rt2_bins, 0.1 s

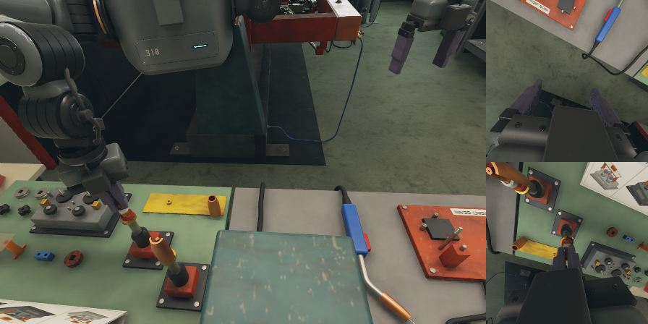R 490 -151 1062, 0 0 -100, 26 -97 0, 9. L 375 520 1210, 0 0 -100, 0 -100 0, 94. Base. Camera 840 70 1451, -72 8 -69, 17 98 -6

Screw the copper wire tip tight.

0 128 128 128 128 128 128 193 128 128 128 128 128 128 0 128 128 128
